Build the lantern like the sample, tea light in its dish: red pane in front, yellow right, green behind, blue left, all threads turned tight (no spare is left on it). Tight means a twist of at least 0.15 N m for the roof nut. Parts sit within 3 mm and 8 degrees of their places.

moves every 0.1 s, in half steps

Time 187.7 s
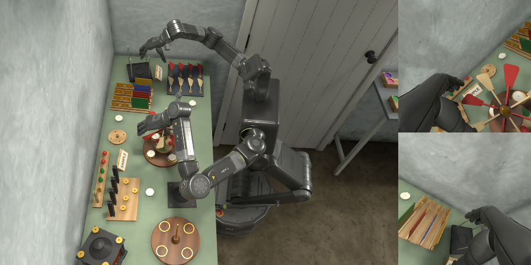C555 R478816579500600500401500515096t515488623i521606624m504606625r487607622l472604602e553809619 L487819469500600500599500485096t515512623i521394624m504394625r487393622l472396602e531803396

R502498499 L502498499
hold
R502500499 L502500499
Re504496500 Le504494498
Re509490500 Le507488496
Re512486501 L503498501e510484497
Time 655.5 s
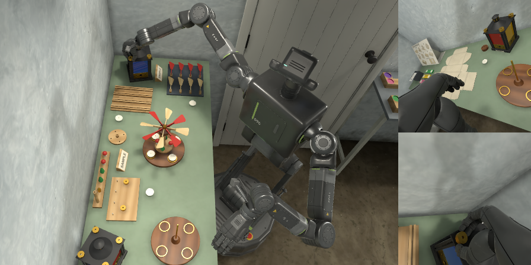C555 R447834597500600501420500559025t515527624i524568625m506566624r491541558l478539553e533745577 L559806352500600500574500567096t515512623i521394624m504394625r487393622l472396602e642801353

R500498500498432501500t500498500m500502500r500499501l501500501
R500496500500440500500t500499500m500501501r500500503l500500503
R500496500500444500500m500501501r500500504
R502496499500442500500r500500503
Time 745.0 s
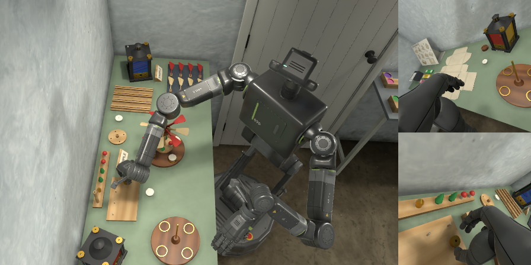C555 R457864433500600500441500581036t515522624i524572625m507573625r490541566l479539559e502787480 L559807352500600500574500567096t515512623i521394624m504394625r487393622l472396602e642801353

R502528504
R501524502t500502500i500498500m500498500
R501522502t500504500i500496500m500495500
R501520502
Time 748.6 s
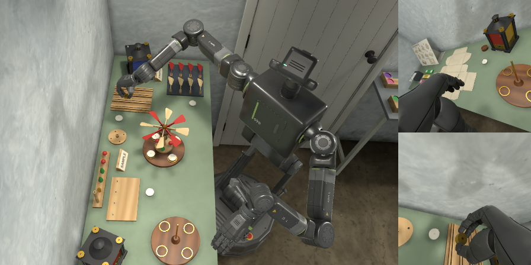C555 R448833533500600500407500537017t515530624i524562625m506561625r489543556l478542551e526768576 L559806352500600500574500567096t515512623i521394624m504394625r487393622l472396602e642801354

R493470615500478500500t500511497
R493470615501478502500t501512497
R492470614501480502500i499495499
R492470614500480500500e549504522
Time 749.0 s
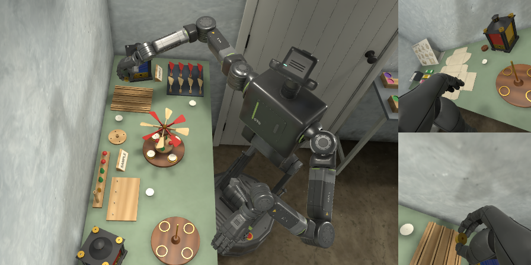C555 R446828557500600500403500523017t515530624i524562625m506561625r489543556l478542551e540769585 L559806352500600500574500567096t515512623i521394624m504394625r487393622l472396602e642801354

R491468612500480500500e538506517
R491470612501480502500e529508513
R490470614503480501500e514506506
R493474606502480499500e503510501
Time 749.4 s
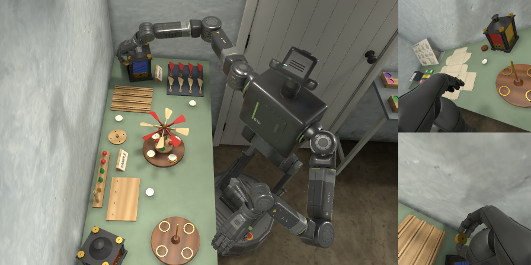C555 R444823577500600500401500511017t515530624i524562625m506561625r489543556l478542551e546770587 L559807352500600500574500567096t515512623i521394624m504394625r487393622l472396602e642801354

R492472596500482500500
R495478574501486502500
R495484552503490501500
R498490528
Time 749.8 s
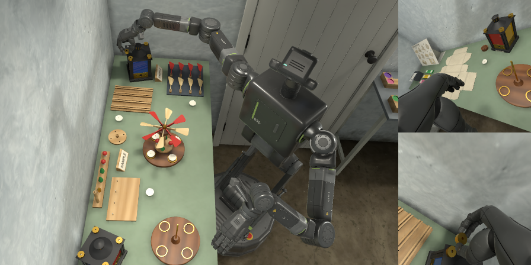C555 R443819595500600499400500501017t515530624i524562625m506561625r489543556l478542551e544771586 L559806352500600500574500567096t515512623i521394624m504394625r487393622l472396602e642801354

R499494512
hold
hold
R500498496500498500500
hold
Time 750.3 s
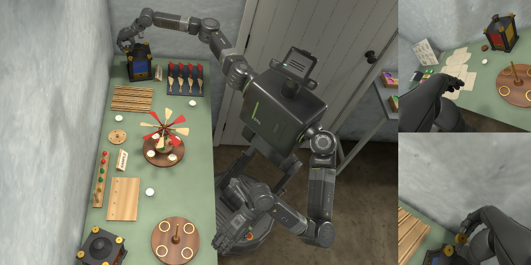C555 R443819596500600500400500500017t515530624i524562625m506561625r489543556l478542551e544771586 L559806352500600500574500567096t515512623i521394624m504394625r487393622l472396602e642801354

hold
R503496496
R502496495 B499499500
R502496490 B498497500
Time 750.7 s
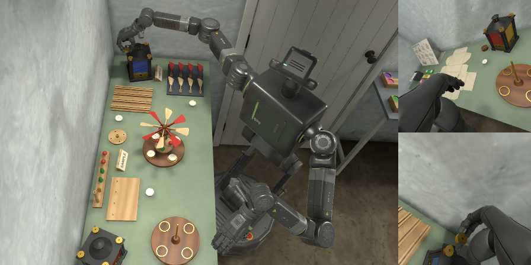C555 R443818596500600500400500500017t515530624i524562625m506561625r489543556l478542551e544771586 L559806352500600500574500567096t515512623i521394624m504394625r487393622l472396602e642801354

R499498485 B496496500
R500498482 B494494500
R501498479 B492492500
R503496474 B491490500
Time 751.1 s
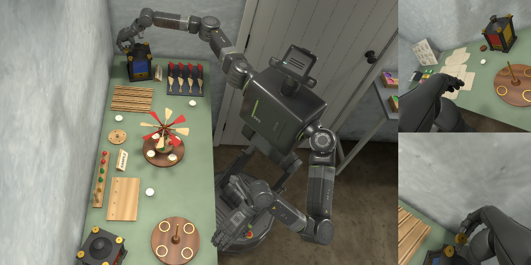C555 R443818595500600500400500500017t515530624i524562625m506561625r489543556l478542551e544771590 L559807356500600500574500567096t515512623i521394624m504394625r487393622l472396602e642801357

R502498472 B491490500
R502496468 B490490500
R500496464 B489489501
R500496464t500511497 B489488501
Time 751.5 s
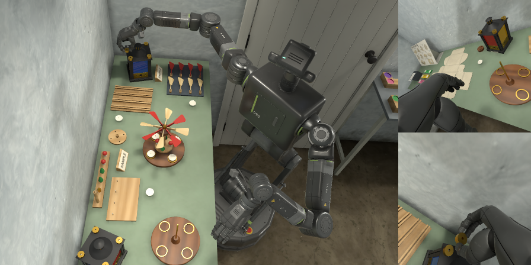C555 R443818596500600500400500500017t515530624i524562625m506561625r489543556l478542551e545770596 L559806362500600500574500567096t515512623i521394624m504394625r487393622l472396602e642801363

R501498466 B490488500
R500498469 B490489500
R500498469 B490490500
R501496470 B491491500
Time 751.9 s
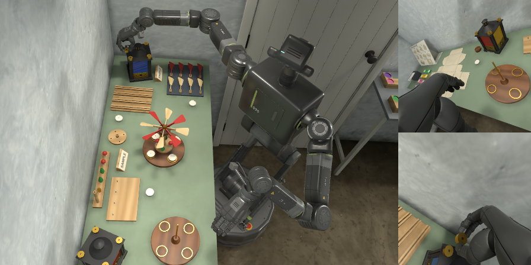C555 R442819596500600500400500500017t515530624i524562625m506561625r489543556l478542551e545770603 L559806368500600500574500567096t515512623i521394624m504394625r487393622l472396602e642801370

R503496474 B493493500
R501496479 B495494500
R500496482 B496496500
B497497500
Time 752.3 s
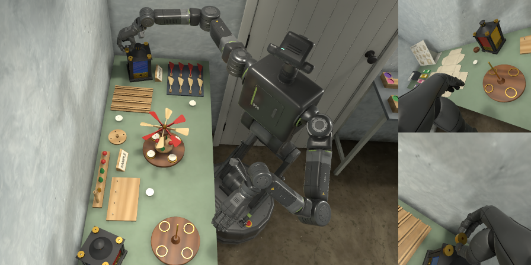C555 R443818596500600500400500500017t515530624i524562625m506561625r489543556l478542551e545769606 L560806372500600500574500567096t515512623i521394624m504394625r487393622l472396602e643801373

hold
hold
R500498496
Ri498494498
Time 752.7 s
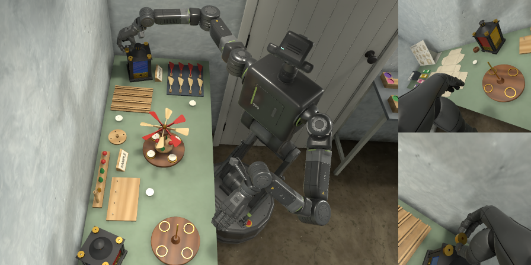C555 R443818596500600500400500500017t515530624i524562625m506561625r489543556l478542551e545769607 L560806373500600500574500567096t515512623i521394624m504394625r487393622l472396602e643801374

hold
hold
R500498513500496500500t499509498i499495499m501495499
R498500532500490500500t499507499i500496499m501496499
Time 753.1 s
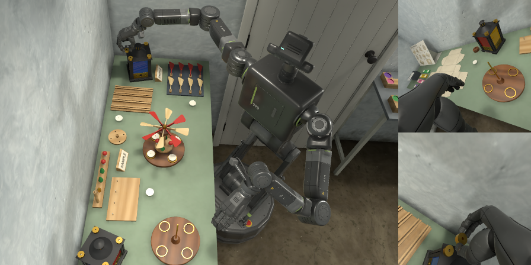C555 R443819596500600500400500499017t515530624i523562625m506561625r489543556l478542551e544769607 L560806373500600500574500567096t515512623i521394624m504394625r487393622l472396602e642801374

R496502555500484500500
R494502568500480500500t501508498
R493504584500480500500t501510497
R492510587500480500500t501511497i499495499m499495498
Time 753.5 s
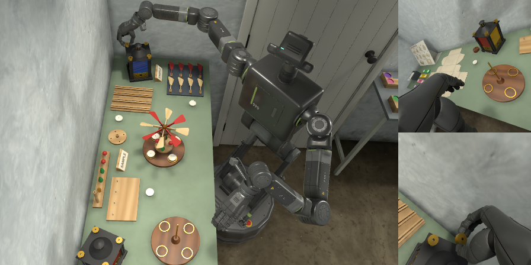C555 R441819608500600499401500488018t514529624i524562625m507561625r489543556l478542551e542771605 L560806373500600500574500567096t515512623i521394624m504394625r487393622l472396602e642801374

R494524572503484501500t501512497i499495498m499494497
R496538551503486501500i499494498
R500540527t502512497
R500532509
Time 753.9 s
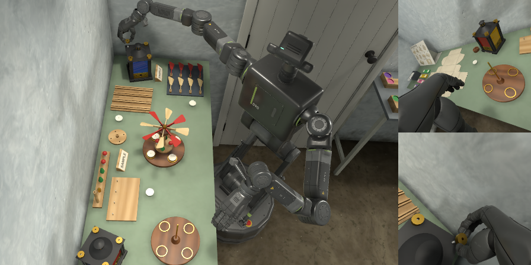C555 R440827622500600499403500477017t514529624i524561625m506561625r489543556l478542551e535773602 L560806373500600500574500567096t515512623i521394624m504394625r487393622l472396602e643801374

R500518500
Rt501510497i499496498m500495498
Rt501508498i499497499m500496499
hold
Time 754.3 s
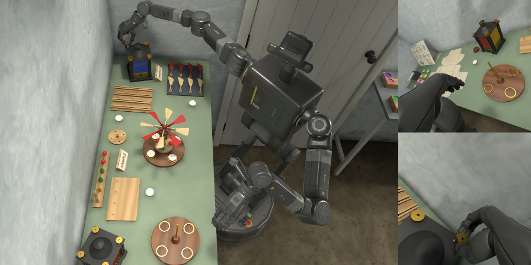C555 R440829622500600500403500477017t515529624i524562625m506561625r489543556l478542551e534774601 L560806373500600500574500567096t515512623i521394624m504394625r487393622l472396602e643801374

hold
hold
hold
R504496494
hold
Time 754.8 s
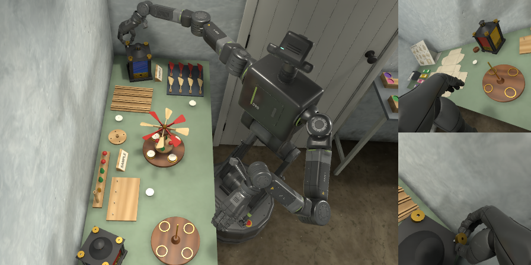C555 R440829622500600500403500477018t515529624i524562625m506561625r489543556l478542551e534774601 L560806373500600500574500567096t515512623i521394624m504394625r487393622l472396602e643801374

hold
R501498497
hold
hold
R501498497
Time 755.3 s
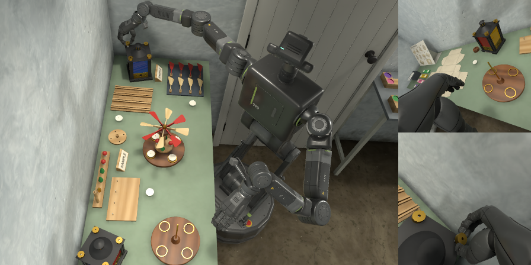C555 R440829621500600500403500477018t515529624i524562625m506561625r489543556l478542551e535774602 L560806373500600500574500567096t515512623i521394624m504394625r487393622l472396602e643801374

R501502497
R501504497
R501506497
R501504497
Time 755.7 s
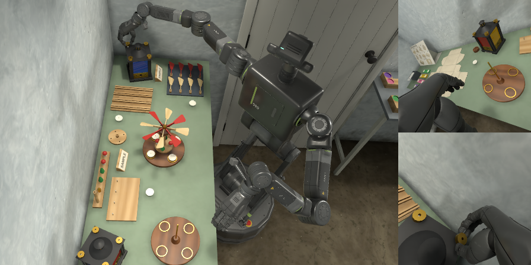C555 R440831621500600500403500477018t515529624i524562625m506561625r489543556l478542551e534774601 L560806373500600500574500567096t515512623i521394624m504394625r487393622l472396602e643801374

R501504497
R501504497
R501502497
R501500497
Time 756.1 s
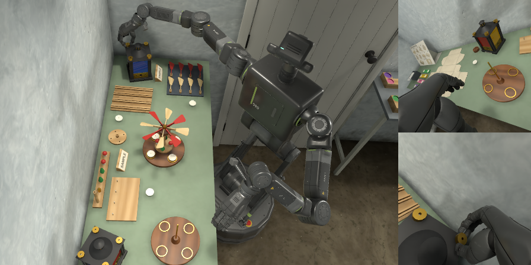C555 R440832621500600500403500477018t515529624i524562625m506561625r489543556l478542551e534775601 L560806373500600500574500567096t515512623i521394624m504394625r487393622l472396602e643801374

R503500496
R503502496
hold
R501500497
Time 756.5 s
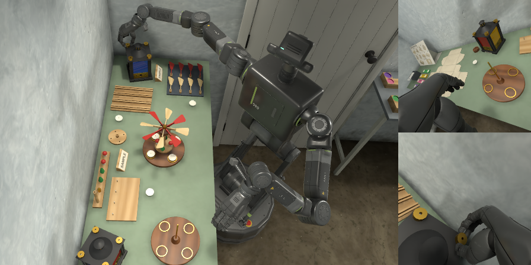C555 R440833621500600500403500477017t515529624i524562625m506561625r489543556l478542551e534775601 L560806372500600500574500567096t515512623i521394624m504394625r487393622l472396602e643801374

R501496497
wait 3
Rt499509498m500495498
hold
R502498499500504500500i499495499
R503500501500518500500
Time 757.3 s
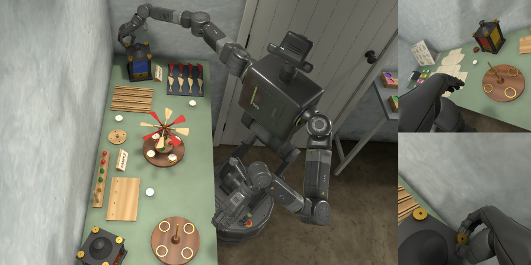C555 R440833621500600500402500478017t515529624i523562625m506561625r489543556l478542551e534775601 L560806373500600500574500567096t515512623i521394624m504394625r487393622l472396602e643801374

R504500500500530500500
R504500500500530500500
R503500501500530500500t501510497
R503500501500540500500
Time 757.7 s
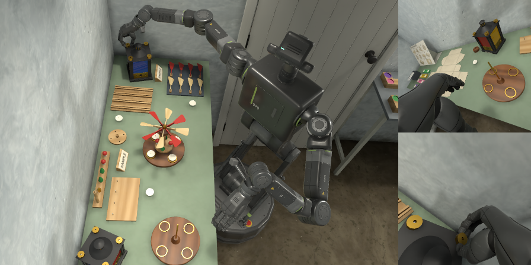C555 R440833621500600500400500495017t513529624i523562625m506561625r489543556l478542551e538773603 L560806372500600500574500567096t515512623i521394624m504394625r487393622l472396602e643801374

R504500498500550500500
R504500498500556500500m500494497
R502500499502560499500t502511498i499494498m500493497
R502500499501564497500
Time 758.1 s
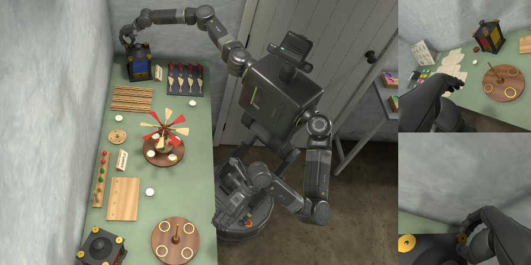C555 R440833621499600500406500534017t514530624i524562625m506561625r489543556l478542551e539767604 L560806373500600500574500567096t515512623i521394624m504394625r487393622l472396602e642801374

R503500496499570498500t502512497i499493498
R503500496500580500500i499494498e470500484
R503500496500590500500t501507498i499496499m500495498
R500500496500598500500t500501500i500499500m500499500
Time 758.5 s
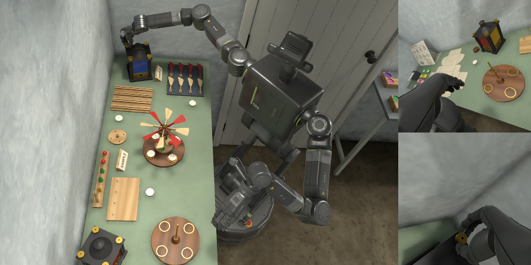C555 R440833621499600499437500577017t514530624i524562625m507561625r489543556l478542551e534765601 L560806373500600500574500567096t515512623i521394624m504394625r487393622l472396602e642801374

R500500496501576497500t500499500i500501500m500501500
R502500495501502497500t500499500m500501500
R503500496499430498500t501498500i500502500m500502500
R504498500500398500500t501497500i500503500m500502500
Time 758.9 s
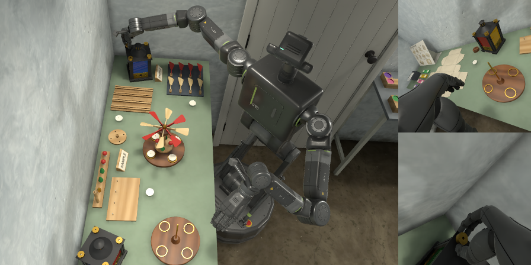C555 R440834621500600500444501583021t514528624i524564625m507563625r489543556l478542551e532765600 L559807372500600500574500567096t515512623i521394624m504394625r487393622l472396602e642801374

R504496498501400502500t500496500i500504500m500504500
R502494499501412502500
R500496500500424500500t500499500m500503500r500499501l500499501
R500496500500432500500r500500503
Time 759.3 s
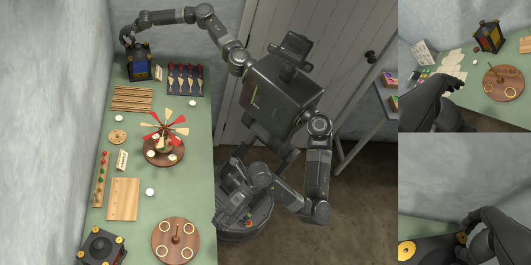C555 R440833621500600500406500534028t514524624i524568625m507567625r489543556l478541551e539765604 L560806373500600500574500567096t515512623i521394624m504394625r487393622l472396602e643801374

R500498500500432500500t501504500i500497500m500497500r501497510l501498509
R502498499500432500500t501506500i500495500m500495500l501498508
R501498497500438500500i500494500m500495500
R501496497500482500500t501503499i500498499m500498499
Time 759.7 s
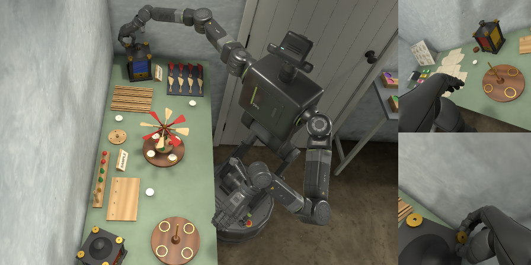C555 R440833622500600500401500490021t515529625i524564626m507564625r490540566l479539559e536772603 L560806373500600500574500567096t515512623i521394624m504394625r487393622l472396602e643801374

R500496496500534500500t501512497i499494498m499495498r500501498l500500499
R503496496501562502500t502523492i498491497m499491496r500500497l501500497
R502494495501566502500t503525491i498489497m499490496
R500494496501566502500t503519494i498491497m500493497r500500497l501501497
